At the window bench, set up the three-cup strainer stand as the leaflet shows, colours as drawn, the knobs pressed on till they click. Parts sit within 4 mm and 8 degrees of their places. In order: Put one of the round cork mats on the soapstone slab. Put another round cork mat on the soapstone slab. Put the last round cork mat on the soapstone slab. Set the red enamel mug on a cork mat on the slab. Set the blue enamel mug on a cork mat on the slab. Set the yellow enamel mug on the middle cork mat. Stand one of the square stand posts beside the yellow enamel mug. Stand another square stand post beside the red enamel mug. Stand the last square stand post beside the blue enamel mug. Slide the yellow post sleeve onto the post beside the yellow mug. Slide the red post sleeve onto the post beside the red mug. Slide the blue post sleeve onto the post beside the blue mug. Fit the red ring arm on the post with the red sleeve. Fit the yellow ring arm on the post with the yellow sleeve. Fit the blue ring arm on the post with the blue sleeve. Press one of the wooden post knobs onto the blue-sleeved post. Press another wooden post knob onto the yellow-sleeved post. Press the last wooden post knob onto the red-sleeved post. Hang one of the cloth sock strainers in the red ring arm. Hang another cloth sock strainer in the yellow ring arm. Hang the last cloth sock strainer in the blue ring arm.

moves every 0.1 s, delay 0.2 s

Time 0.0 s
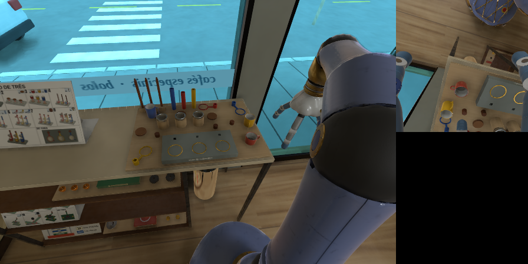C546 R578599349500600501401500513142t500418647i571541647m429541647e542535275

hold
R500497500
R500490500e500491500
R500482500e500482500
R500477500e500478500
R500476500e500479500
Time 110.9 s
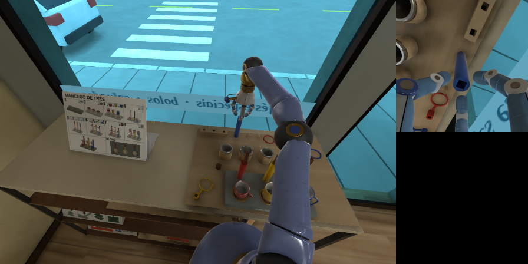C546 R551635408500600503524497597037t500474647i523513646m477513647e566587328

hold
hold
Rt500505500i496498500m505497500
Ri491495500
Rt500505500
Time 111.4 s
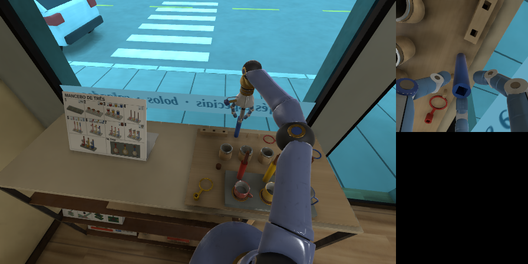C546 R551638409500600503524498597037t500474647i523513646m477513647e567588328

Rt500505500i496498500m505497500
Rt500501499m502499499
Rt500508497i492495496m510494496
Rt500514493i483490490m518490490
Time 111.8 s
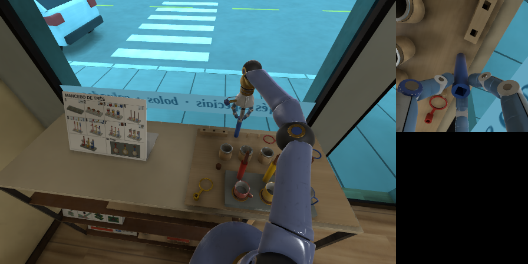C546 R551638409500600503524497597024t500479647i516509646m482510647e567588328

hold
R500495499m516491491
R500486499t500512495i485492492m515491492
R500479500
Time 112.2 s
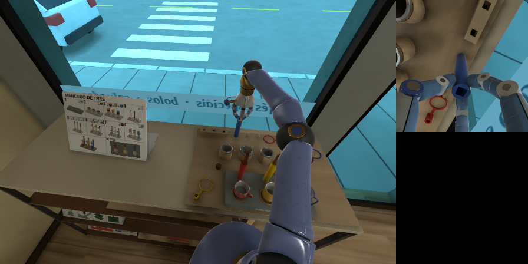C546 R551638409500600503524498597019t500482646i514508645m484509646e567588328

R499476499i486492492m514491492
R500474496e492495500
R502470490e500492496
R507468482
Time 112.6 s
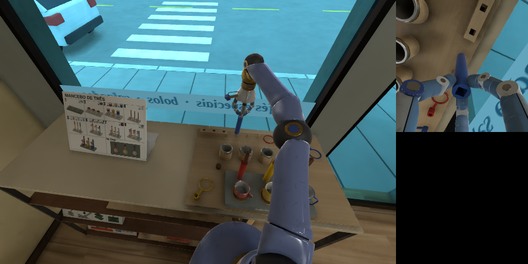C546 R551630408499600503524498597019t500482646i514508645m484509646e564586328

R513465472t500511495i487492493m513491492
R519468464t500512494i485491491m515490491
R524474460t500514493i483490490m517489490
R527478459t500515492i481489488m519488488e534475462
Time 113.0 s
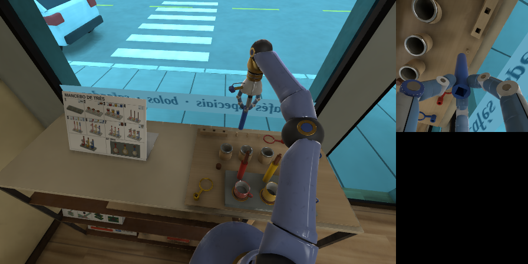C546 R554616401500600503524497597019t500482646i514508645m484509646e569579323

R528479458e529475460
R527480457e525479460
R527480457t500515492m519487488e519477458
R528480457e515478457
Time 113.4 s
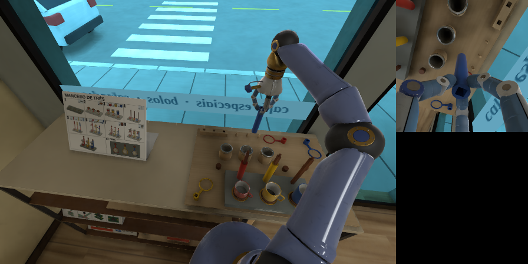C546 R565605383500600504524496597019t500482646i514508645m484509646e585568306

R528479457498500500500t500516492i480488488m520487487
R528480458e508483459
R527480458t500517492m521487487e503482458
R527479458e501485459
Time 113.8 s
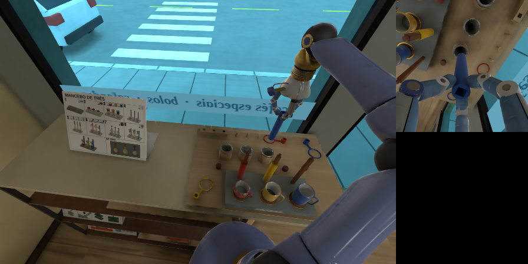C546 R577596365501600504524496597019t500482646i514508645m484509646e592559287

R527479458m520487487e496484459
R526481461499500501500t500516492i481489488e494486463
R523483464e491488468
R518488472i482489488m519488488e490490476
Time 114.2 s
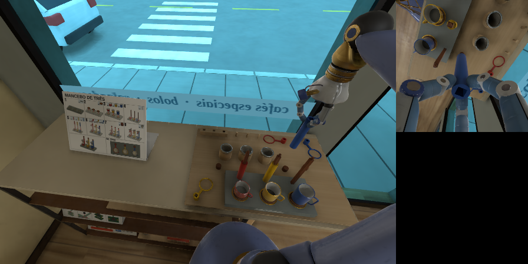C546 R589587347501600503524497597018t500482646i514508645m484509646e592552268

R512495482
R506499491t500513494i485491491m516490491
Rt500510496i489493494m513491493
R500500499
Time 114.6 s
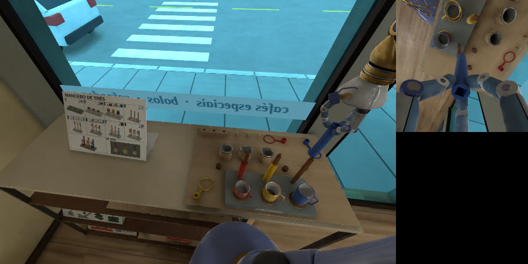C546 R597582335500600503524497597019t500482646i514508645m484509646e589548257

R500500500t500511495
Rm512492493
R500503501499499500500
R500509502498497499500
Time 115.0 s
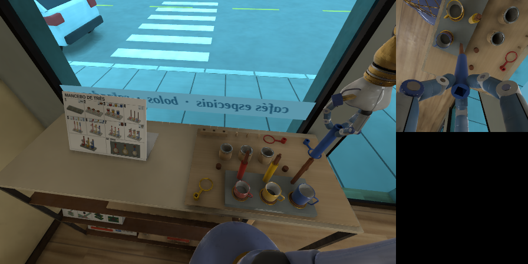C546 R597582334500600503524497597019t500481646i514508645m484508646e589548256

R500514502498497499500
R500516501
R500522500
R500531499m513491493
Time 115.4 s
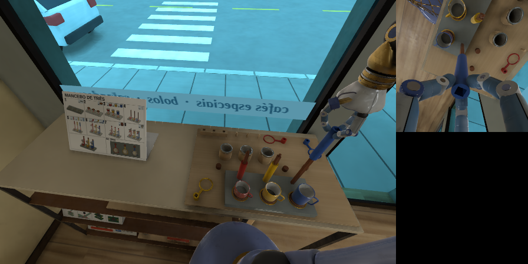C546 R597586334501600500521500598019t500481646i514508645m484508646e590549257

R501539500t500513494i487491492m515490492
R500545500t500514493i485490491m517489490e513510494
R500547500t500515492i484490490e514512495
R500547500e513512497
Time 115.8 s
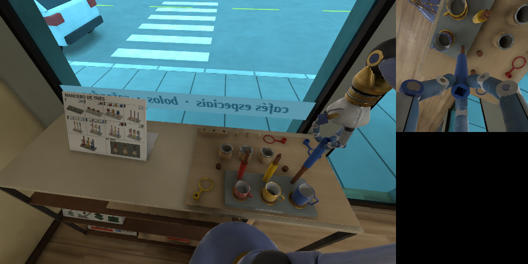C546 R597602335501600500521500598019t500481646i514507645m484508646e595552254

R500545500
R500541500t500515493i483489490m518488489
R500532500t500516492i483489489m519488488
R500521499
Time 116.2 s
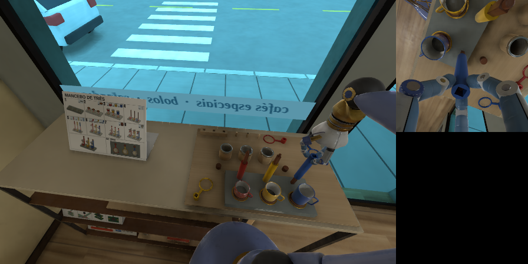C546 R597620335501600500521500598019t500482646i514508645m484508646e599556253

R500511499
Rt500514494i486490492m516489491
Rt500512494i488491493m514490492
Rt500514493i485490491m516489490
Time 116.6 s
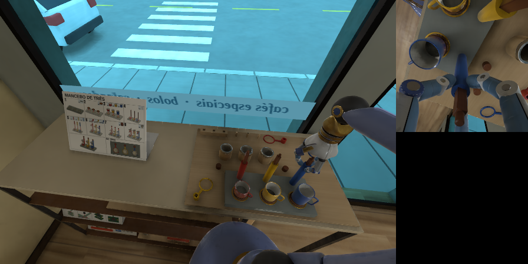C546 R597630335501600500521499598018t500482646i514507645m484508646e601558254

R500502500t500516492i483489489m518488489
Rt500508496i491494495m510494495
Rt500500501i500500501m500500501
Rt500499500i501501500m499501500
Rt500499500i502501500m499501500
R500494500t500498499m499501499
R500484500t500498500i502501500m498501500
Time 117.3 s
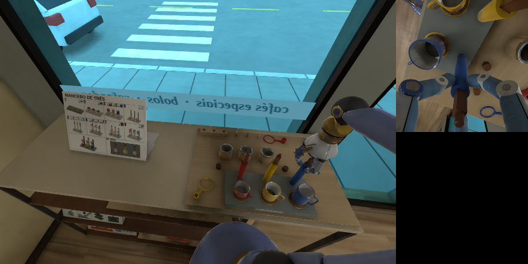C546 R597631335501600500521499598022t500480647i515508646m483509647e601558254

R500471500t500494500i506504500m495503500e495495499
R500459500i507504501e492492499
R501457502500501500500i506504501e490490503
R501464507499502500500e492492508
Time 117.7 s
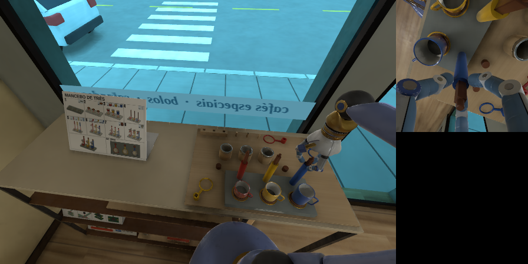C546 R597621334501600501521499598030t500476646i519510645m479511646e598556253

R503479516500504500500
R506498527500506500500
R509512537500509500500
R510520544501511500500
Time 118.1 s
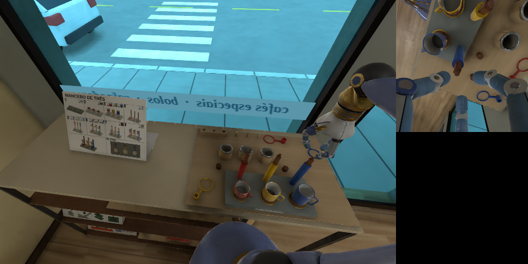C546 R599609339501600501525499597037t500473646i523513646m477513646e597554260

R511524547501512499500
R511525548501512499500
R511525549502511499500
R511525549502512499500
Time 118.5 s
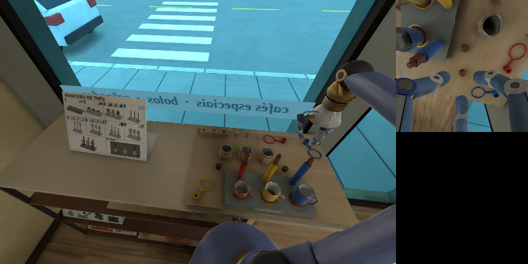C546 R603618358500600500541500591037t500473646i523513646m477513646e598562280

R511527548502512499500
R510529547502511499500
R510533543501510499500
R509539538501508498500
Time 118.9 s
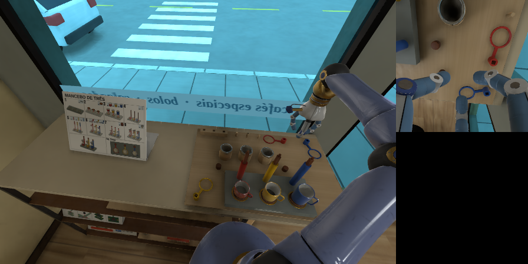C546 R607628376500600501554500584037t500473646i523513646m477513646e597571295

R508544531502507498500
R506546523502505499500
R505541515
R503531509501501499500
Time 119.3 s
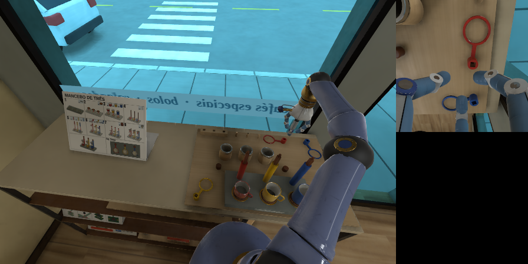C546 R611644392500600501565499576037t500473646i523513646m477513646e592587313

R502518504
R501507501
hold
R500500500
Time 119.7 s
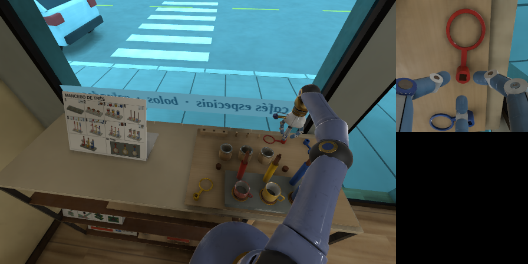C546 R612658397500600502567499574037t500473646i523513646m477513646e591596317

hold
R501504500
R501512501
R501518501
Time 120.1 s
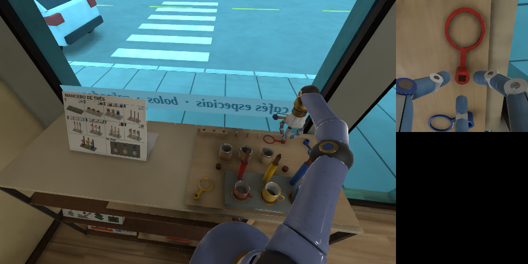C546 R613659397501600502567498574037t500473646i523513646m477513646e591596317

R500519501
R500513500
R500506500
hold
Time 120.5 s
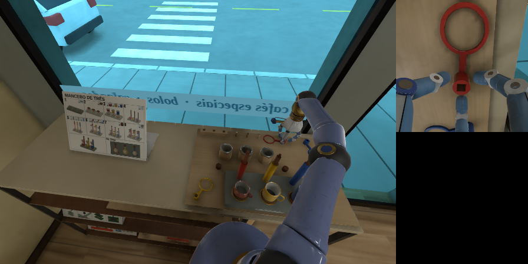C546 R613666398501600502567498574037t500473646i523513646m477513646e591599318

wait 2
Rt500504500i496498500m504498500
Rt500510500i491495500m509495500
Rt500503500i496498499m504498499
Rt500511496i485491493m515492493
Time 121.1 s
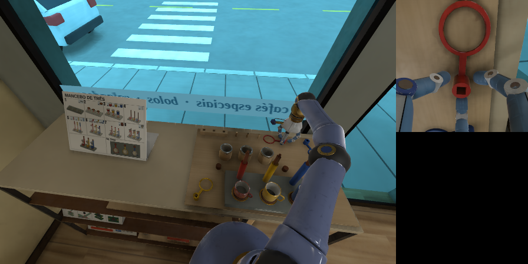C546 R613667398501600502567498574036t500474646i523513646m478513646e592600318

Rt500502500i497499500m502499500
Rt500504498i495497498m505497498
Rt500514494i484491491m516491491
Rt500523487i473484480m527484480
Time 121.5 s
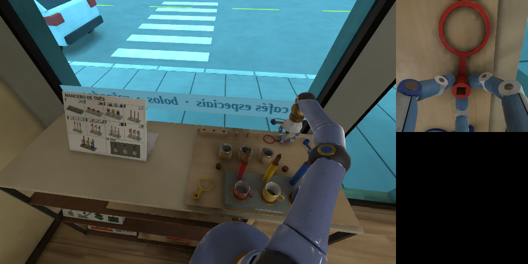C546 R613667398501600502567498574021t500480646i515509645m484509645e592600318

R500495499t500523487i472484479m528484479
R499487499
R499477498m527484480
R498467496
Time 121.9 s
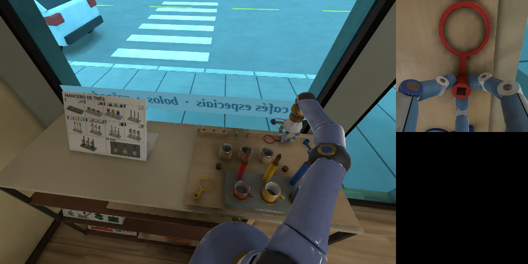C546 R613666397501600502567498574018t500482645i514508645m485508644e592599317

R497458493
R495451491
R493449489499499500500
R491450487499497501500
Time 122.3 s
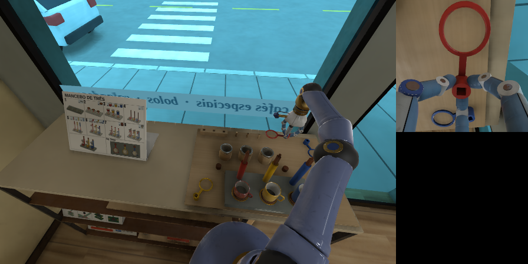C546 R612652396501600502567498574018t500482645i514508645m485509644e592592315

R486452484499492501500
R479456480499487500500
R472463476500481500500
R467472472500476501500
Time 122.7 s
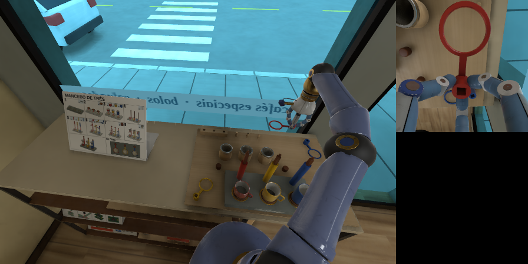C546 R607628389501600502560498580018t500482645i514508645m485509644e591577307

R462479470499473501500
R459485469498470501500
R458489468498469501500
R458490468499468501500
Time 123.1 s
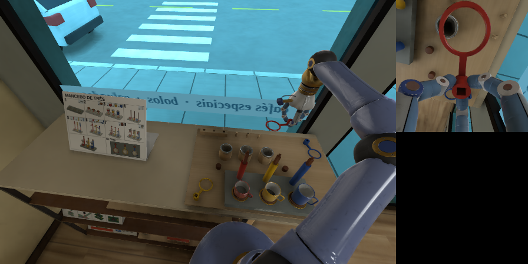C546 R594617379501600503533497594018t500482645i514508645m486509644e593567296

R457490468499468501500
R457491468498468502500
R457491469498468502500
R458490469499468501500
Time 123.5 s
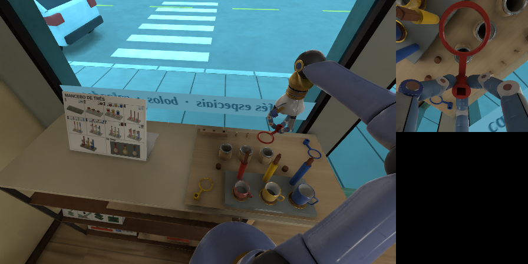C546 R573612363501600502480498598018t500482645i514508645m486509644e593558282

R458490469499469501500
R459491470498470501500e502501496
R464494474498473501500e503504500
R471500479499478501500e504504502
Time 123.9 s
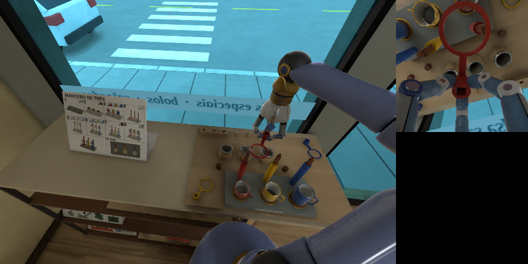C546 R557608351501600502442499582018t500482645i514508645m486509644e593556278

R479506485499484501500
R488513492499491501500
R495513497499496501500
hold
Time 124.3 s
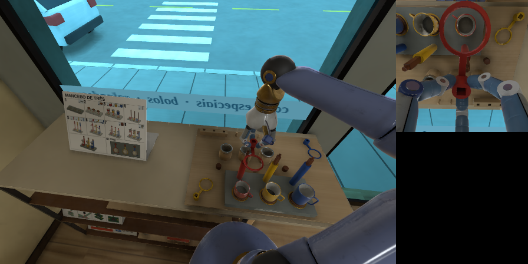C546 R544608342500600501419500558018t500482645i514508645m485509644e594557278

hold
hold
R500505500
R499511499499501500500
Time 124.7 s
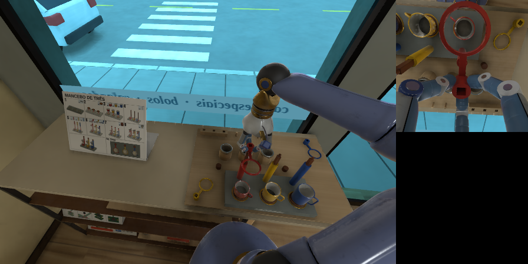C546 R543612341500600501417499556018t500482645i514508645m485509644e595558278

R499514499
R500516500
R500521500e506507502
R500526500e507509504
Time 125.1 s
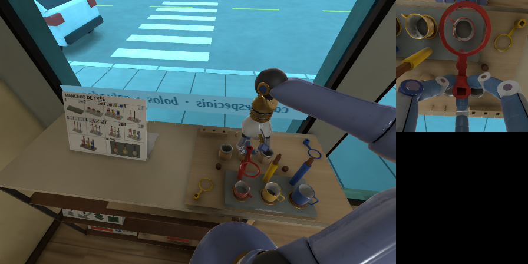C546 R543616341500600500417500556018t500482645i514508645m485509644e595558279

R500526500e506508503
R500523499e505506503
R500517500
R500512500
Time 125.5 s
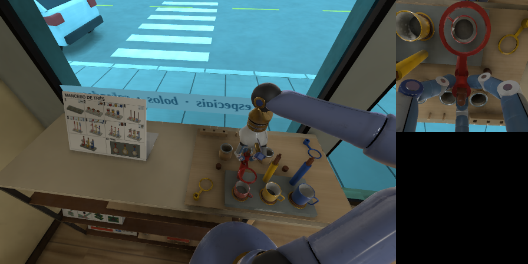C546 R543626341500600500417500556018t500482645i514508645m485509644e597561280

R500506500
hold
Rm526483481
hold
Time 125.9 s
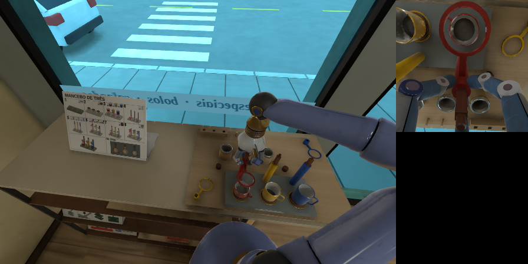C546 R543631341500600500417500556018t500482645i514508644m486509644e598563282

Rt500517491i479488486m521487486
Rt500506497i492496496m508495496
Rt500499500i501500500m500501500
Rt500499500i501501500m499501500
R500501500t500499500i501501500m499501500
R500492500t500498500i501501500m499500500
R500481500t500496500i503502500m497501500
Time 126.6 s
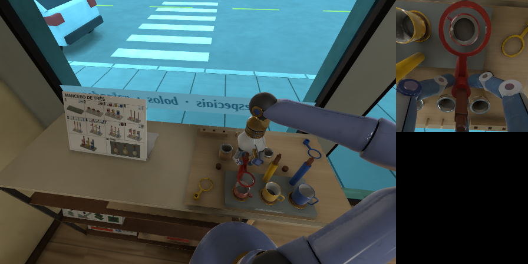C546 R543632341500600500417500556022t500480645i516509645m484510645e598563282

R500468500e496493494
R500459499t500498500i503502500e495492494
R499459499500500500500t500498501i504502501m497502501e493490495
R497465499t500498501m497502501e492490497
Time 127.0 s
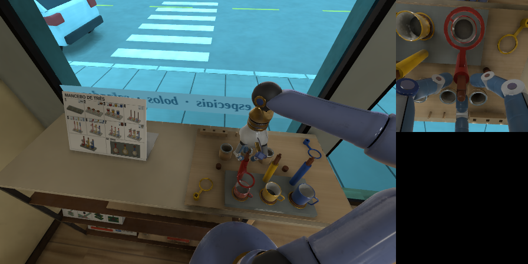C546 R543621341499600500417500556029t500476645i518511645m481511645e597560280

R490480496500498500500t500498501i503501501m497502501
R483497493500495500500i502501501
R476513490500494500500t500499500i502501501m498501501
R470524488500492500500
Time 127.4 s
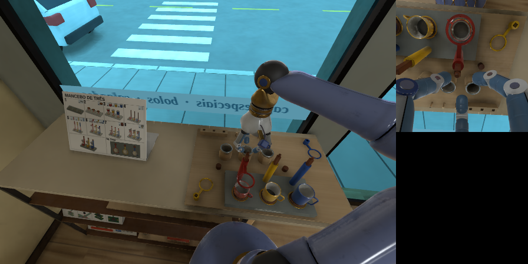C546 R538610339499600501415499553035t500474646i522513646m478513646e594557279

R466529486500491500500t500499500e493502516
R465531485500491500500e491502519
R464532485500491500500e487501520
R464532485500490501500
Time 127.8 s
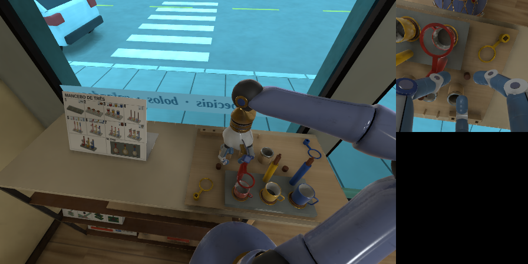C546 R526620334500600501410500544037t500473646i523513647m477513646e591556283

R464532485500490501500
R464532485500490501500
R464533486500491501500e475501527
R467535487500492501500e474504528
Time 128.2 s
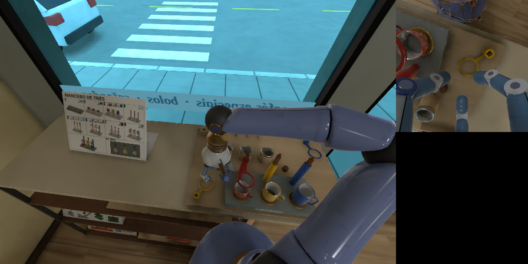C546 R508636326501600500404501529038t500473646i523513647m477513646e581555295

R475538490500493501500e475506525
R483538493500495501500e480508522
R491530496e487508516
R496521499e493506510
